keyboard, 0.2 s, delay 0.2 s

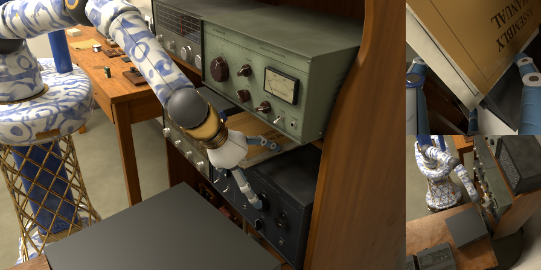R 94 490 668, 52 80 28, 77 -30 -57, 142, tips 0 -82 147, 71 41 147, -71 41 147. Camera 608, -2 50 87, 100 3 0

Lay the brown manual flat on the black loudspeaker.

> a16 w2
